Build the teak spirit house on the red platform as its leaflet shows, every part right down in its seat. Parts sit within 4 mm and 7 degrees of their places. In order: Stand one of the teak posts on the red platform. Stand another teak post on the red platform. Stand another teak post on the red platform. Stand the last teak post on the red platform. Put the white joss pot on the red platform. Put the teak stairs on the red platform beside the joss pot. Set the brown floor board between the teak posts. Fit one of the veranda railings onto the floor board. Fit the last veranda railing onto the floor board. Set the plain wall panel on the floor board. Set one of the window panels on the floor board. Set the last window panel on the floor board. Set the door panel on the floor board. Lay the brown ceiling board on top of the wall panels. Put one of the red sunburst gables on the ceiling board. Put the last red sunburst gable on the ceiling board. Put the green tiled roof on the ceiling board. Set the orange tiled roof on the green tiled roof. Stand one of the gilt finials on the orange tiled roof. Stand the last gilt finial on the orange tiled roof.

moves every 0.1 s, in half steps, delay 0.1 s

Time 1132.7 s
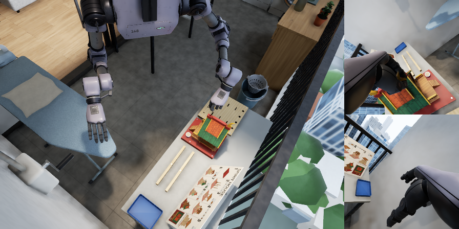C558 R435738371500591459532461414096t515488623i526605624m505606625r484606622l460602603e412730486 L576765427499600497560503580003t515464624i521445626m505445625r488457556l472460551e580717524

L488504475
hold
hold
hold
hold
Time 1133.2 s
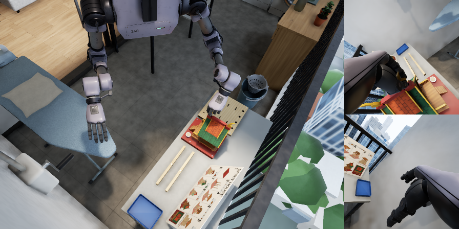C558 R435738371501591459533461414096t515488623i526605624m505606625r484606622l460602603e411730486 L574766422499600497560503580003t515464624i521445626m505445625r488457556l472460551e576721520

L498502498504500498500
L498506496508500499500
L496506496
L500504498
L500506500
